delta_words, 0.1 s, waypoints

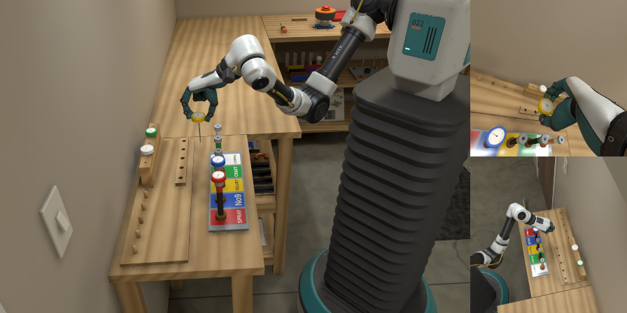R -113 522 949, -16 99 -1, -96 -16 25, 34, tips 15 22 125, 24 71 126, 6 72 125, -10 42 60, -22 41 54. Base. Camera 784, -1 57 82, 100 3 0

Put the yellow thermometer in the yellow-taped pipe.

R right 47 down 2 near 1 tipaway 0 close 14t500507499i500497500m500497499r500500500l500500500 B500500500
